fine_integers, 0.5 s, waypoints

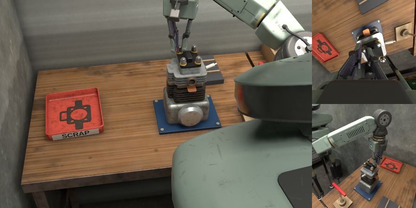R 747 -8 249, 0 0 -100, -50 -87 0, 13. Base. Camera -133 288 846, 73 -19 -66, -26 -97 -2
74678,-783,24873,-30300,8145,1,1340,0,0,0

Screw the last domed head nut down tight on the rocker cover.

74824,-719,24865,-21286,23045,1,779,-3,-3,-2
